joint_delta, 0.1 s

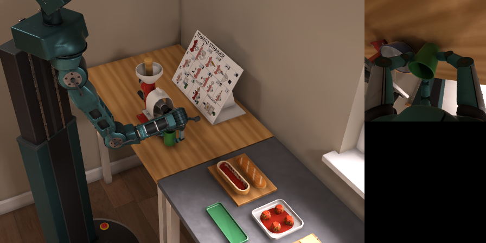R joints -47 15 92 52 -89 137, 236 367 923, -38 9 -92, 24 -95 -19, 53, tips 0 -35 152, 30 18 152, -30 17 152. Torso joints 765. Base. Camera 1172 -993 2335, -42 65 -63, 84 54 0

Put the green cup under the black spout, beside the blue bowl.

R501499495500503495485t500506498i491495498m509495498 B500500500
